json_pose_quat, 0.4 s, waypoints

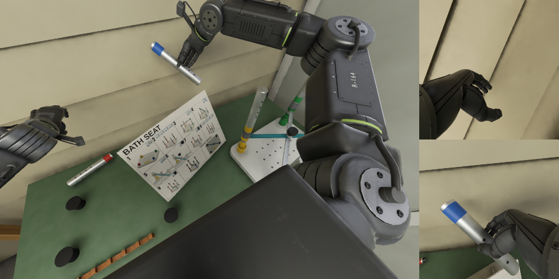R 627 -196 386, 5 65 -76, 89 -38 -26, 24, tips 14 20 104, 18 56 105, 4 56 106, -10 54 101, -23 52 92. L 628 240 292, 53 28 -80, -84 29 -45, 45, tips 12 -11 104, 17 -68 105, 4 -68 105, -11 -68 103, -23 -70 92. Base. Camera 117 -35 652, 49 -28 -82, -49 -87 0
{"right": {"position": [0.627, -0.196, 0.386], "rotation": [0.284, -0.804, -0.480, -0.204], "gripper": 0.024, "thumb": [0.014, 0.020, 0.104], "index": [0.018, 0.056, 0.105], "middle": [0.004, 0.056, 0.106], "ring": [-0.010, 0.054, 0.101], "little": [-0.023, 0.052, 0.092]}, "left": {"position": [0.628, 0.240, 0.292], "rotation": [0.309, -0.593, 0.742, -0.057], "gripper": 0.045, "thumb": [0.012, -0.011, 0.104], "index": [0.017, -0.068, 0.105], "middle": [0.004, -0.068, 0.105], "ring": [-0.011, -0.068, 0.103], "little": [-0.023, -0.070, 0.092]}, "base": [0.000, 0.000, 0.000]}

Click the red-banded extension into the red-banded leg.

{"right": {"position": [0.627, -0.196, 0.387], "gripper": 0.009, "thumb": [0.016, 0.049, 0.093], "index": [0.017, 0.040, 0.099], "middle": [0.003, 0.047, 0.102], "ring": [-0.010, 0.050, 0.100]}, "left": {"position": [0.629, 0.298, 0.162], "rotation": [0.129, -0.737, 0.663, -0.020], "gripper": 0.044, "thumb": [0.013, -0.011, 0.104], "index": [0.017, -0.067, 0.105], "middle": [0.004, -0.069, 0.106], "ring": [-0.011, -0.068, 0.102]}}
